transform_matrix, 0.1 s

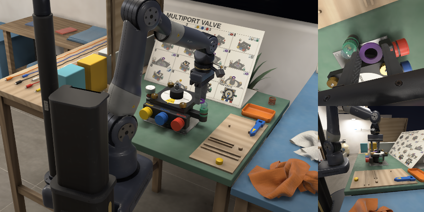R 400 -200 158, -1 0 -100, -97 25 0, 37. Base. Camera -966 -470 870, 84 27 -48, 32 -95 4
matrix: -0.246 -0.969 -0.006 0.400 -0.969 0.246 -0.005 -0.200 0.006 0.004 -1.000 0.158; gripper: 0.037
base: 0.000 0.000 0.000

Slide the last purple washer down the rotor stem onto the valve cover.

matrix: -0.246 -0.969 -0.002 0.434 -0.969 0.246 0.002 -0.150 -0.002 0.002 -1.000 0.182; gripper: 0.033
